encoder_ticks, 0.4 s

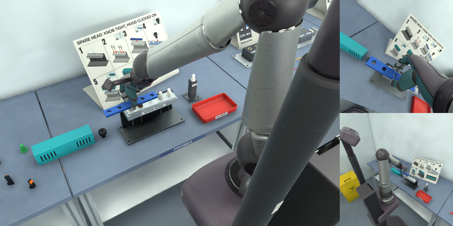R joints -32 11 -7 120 -44 20 64, 469 166 1047, 0 0 -100, 100 2 0, 25, tips 15 26 124, 24 66 126, 7 66 125, -10 43 56, -22 41 51. Torso joints 728. Base. Camera -160 380 1657, 61 -35 -71, -49 -87 1
1679,2175,1974,3418,1544,2271,2775,25,15,26,124,24,66,126,7,66,125,-10,43,56,-22,41,51,728,0,0,2048

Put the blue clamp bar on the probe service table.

1508,2262,1983,3381,1401,2351,3066,10,16,40,121,23,59,124,6,61,123,-10,43,56,-21,41,52,728,0,0,2048
